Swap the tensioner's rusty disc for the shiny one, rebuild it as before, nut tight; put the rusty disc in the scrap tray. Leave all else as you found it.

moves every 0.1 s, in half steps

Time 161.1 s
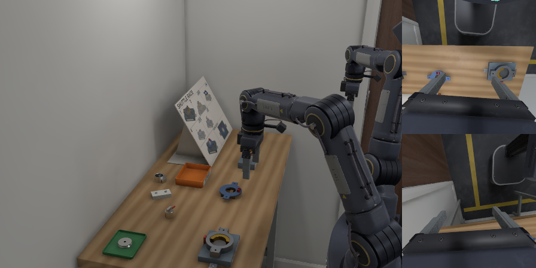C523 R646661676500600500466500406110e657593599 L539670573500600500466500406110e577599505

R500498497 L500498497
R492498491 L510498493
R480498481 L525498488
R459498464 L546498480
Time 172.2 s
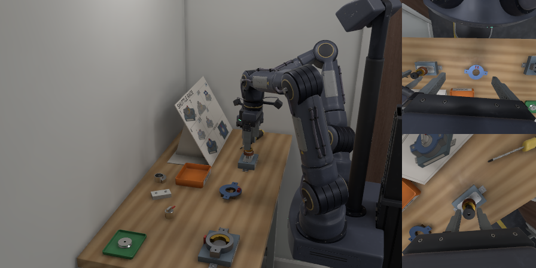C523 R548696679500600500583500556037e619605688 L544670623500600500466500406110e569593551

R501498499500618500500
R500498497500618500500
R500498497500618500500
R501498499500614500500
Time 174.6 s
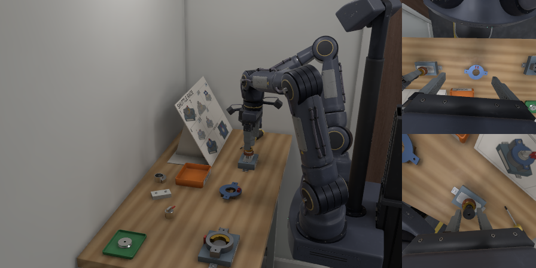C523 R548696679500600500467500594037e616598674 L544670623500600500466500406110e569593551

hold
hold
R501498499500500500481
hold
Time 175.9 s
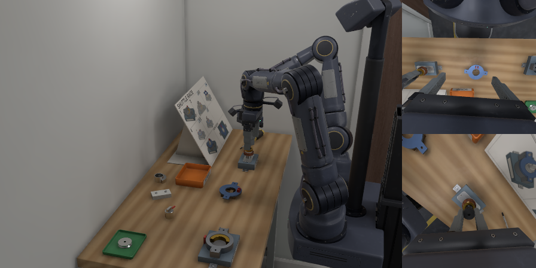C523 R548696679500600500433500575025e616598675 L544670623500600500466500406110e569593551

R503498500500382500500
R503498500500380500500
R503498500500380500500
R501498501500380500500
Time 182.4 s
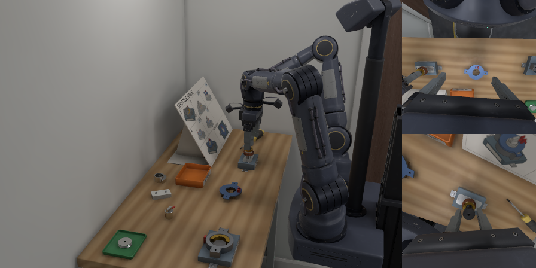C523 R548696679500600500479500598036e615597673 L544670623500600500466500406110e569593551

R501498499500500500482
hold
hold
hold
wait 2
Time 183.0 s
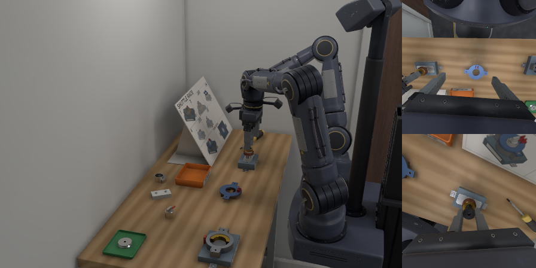C523 R548696679500600500479500598027e615597673 L544670623500600500466500406110e569593551

R501500499500492500500
R501500499500454500500
R501500499500412500500
R503500500500388500500e505506514
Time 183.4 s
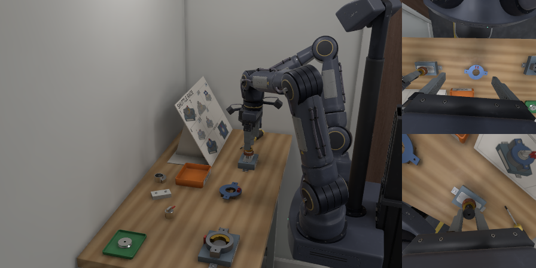C523 R548696679500600500450500587027e615597674 L544670623500600500466500406110e569593551

R503500500500384500500
R503500500500382500500
R501500499500384500500
R501500499500384500500
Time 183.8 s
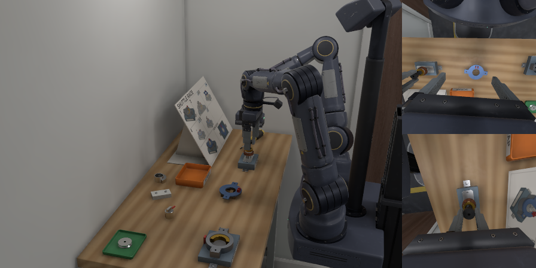C523 R548696679500600500402500521027e616598676 L544670623500600500466500406110e569593551

R500500500500386500500
R500500500500386500500
R500500500500384500500
R500500500500382500500
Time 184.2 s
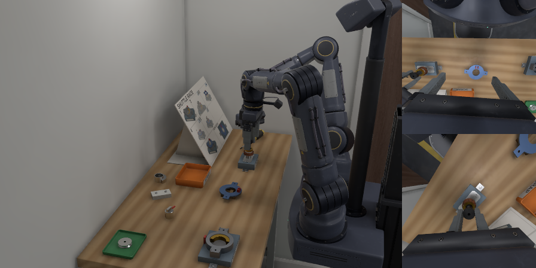C523 R548695679500600500418500443027e617599678 L544670623500600500466500406110e569593551

R500500500500382500500
R500500500499384501500e505508514
R500500500499384501500
R500500500500386500500
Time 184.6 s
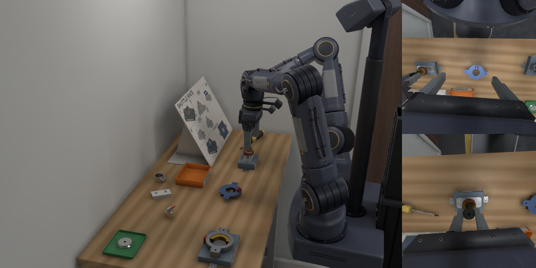C523 R548695679500600500488500401027e617600680 L544670623500600500466500406110e569593551

R500500500501386501500
R500498500500382500500
R501498499500382500500
R501498499499384501500e505508517
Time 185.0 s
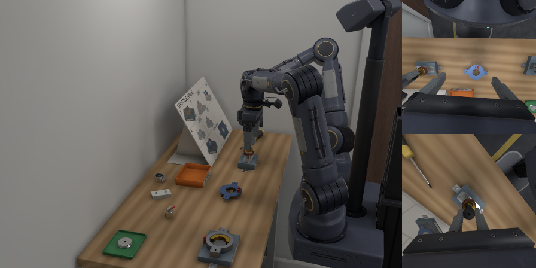C523 R548695679501600500565500424027e618601682 L544670623500600500466500406110e569593551

R501498499499384501500
R501498499500384500500
R501500499500382500500
R501498499500384500500
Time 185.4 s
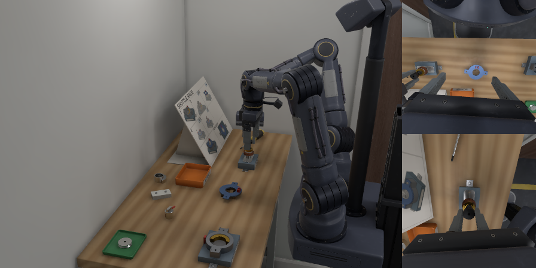C523 R548695679500600500600500497027e618603685 L544670623500600500466500406110e569593551

R501498499500386500500
R501498499500386500500
R501498499500382500500e505516523
R501498499500382500500
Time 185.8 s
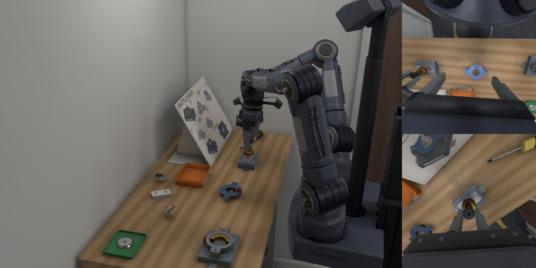C523 R548695679500600500570500572027e619605689 L544670623500600500466500406110e569593551

R501498499500392500500
R501500499500430500500
R501500499500472500500
hold
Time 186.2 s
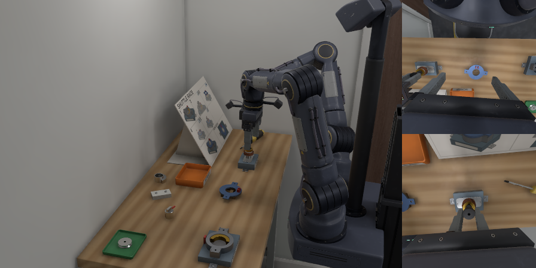C523 R548695679500600500525500597027e619607691 L544670623500600500466500406110e569593551

hold
R501500499500500500510
R501500499500500500509
hold
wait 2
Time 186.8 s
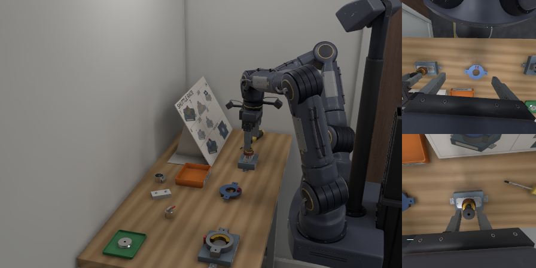C523 R548696679500600500525500597037e619608691 L544670623500600500466500406110e569593551

hold
R501498499500508500500
R501498499500546500500
R501496499500588500500
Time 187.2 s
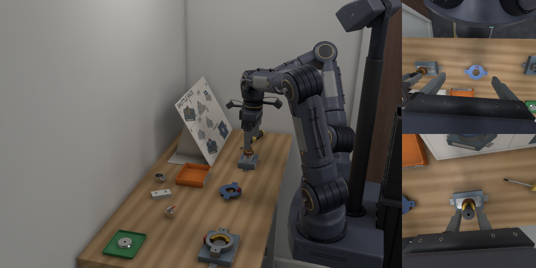C523 R548696679500600500536500593036e619607691 L544670624500600500466500406110e569593551

R502496496500612500500
R502498496500616500500
R500500497501616501500
R501498499501616501500
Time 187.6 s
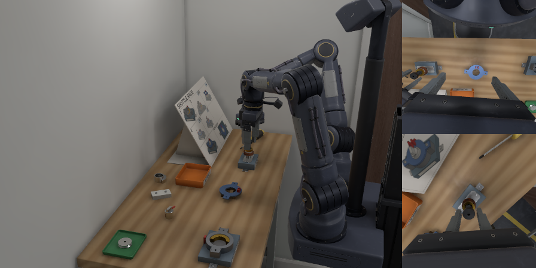C523 R548695679500600500592500538036e619604686 L544670623500600500466500406110e569593551

R501498499500618500500
R501498499500618500500e496496493
R500498497500614500500
R501498499500616500500
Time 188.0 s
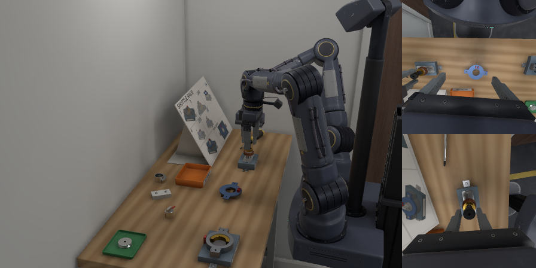C523 R548695679500600500590500457036e619602684 L544670624500600500466500406110e569593551

R501498499500618500500
R501498499500616500500
R500498497500616500500
R503498497500618500500
